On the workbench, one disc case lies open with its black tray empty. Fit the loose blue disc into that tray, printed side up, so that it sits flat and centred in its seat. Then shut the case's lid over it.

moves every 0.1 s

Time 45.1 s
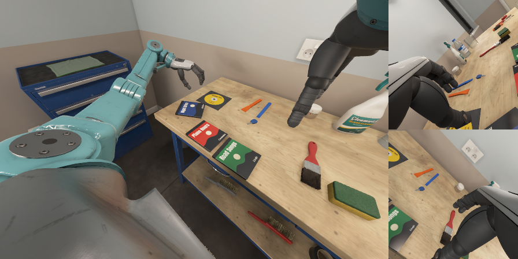C545 R549533297500600500569500572096t515488623i521606624m504606625e586496230 L504573397546588489414547520050t515486625i521421625m504421625e449557344

hold
hold
hold
hold
hold
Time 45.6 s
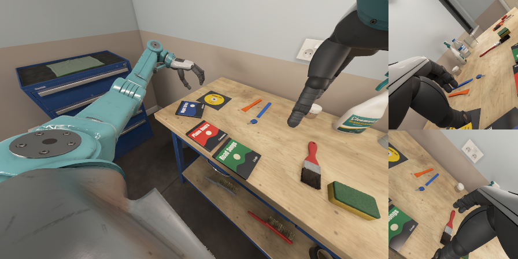C545 R549533297500600500569500572096t515488623i521606624m504606625e586496230 L504573397546588489414547520050t515486625i521421625m504421625e449557344

done
